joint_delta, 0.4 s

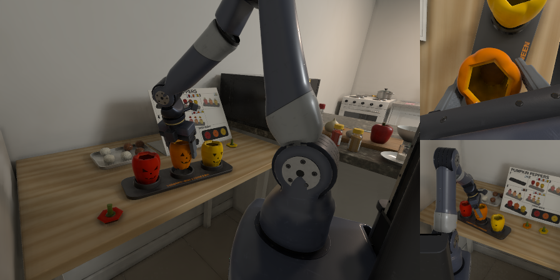R joints 12 27 102 -27 51 -81, 426 -157 955, -3 -35 -94, -100 7 0, 81. Torso joints 508. Base. Camera 116 431 1237, 32 -89 -33, -93 -35 5

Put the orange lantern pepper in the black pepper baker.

R502528508486470524490 B500500500
